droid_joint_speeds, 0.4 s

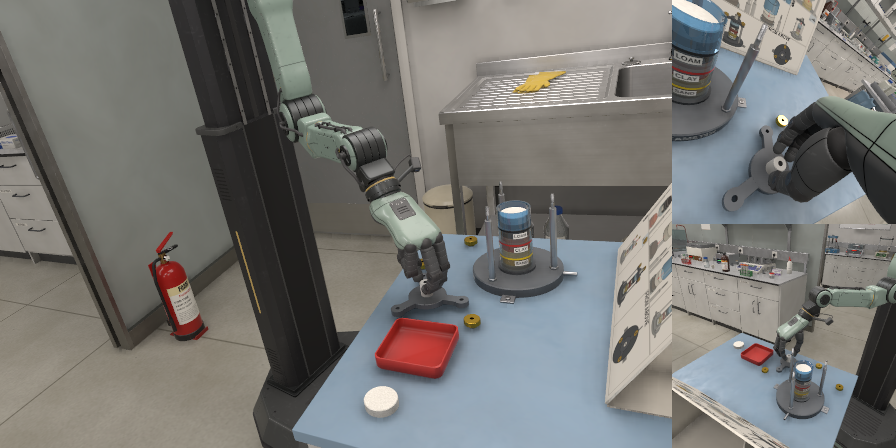R joints 28 6 89 2 -58 -4, 573 -228 52, 0 0 -100, 91 -41 0, 24, tips 19 33 149, 31 77 150, 8 77 150, -14 51 68. Torso joints 825. Base. Camera 1067 -914 562, -65 65 -40, 75 64 -19

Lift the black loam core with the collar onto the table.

[-0.15, 0.07, 0.44, -0.07, -0.50, 0.11, 0.70, 0.000, -0.001, 0.000, 0.000, 0.003, 0.000, 0.000, 0.006, 0.000, 0.000, -0.001, 0.012, 0.000, 0.000, 0.000, 0.000]
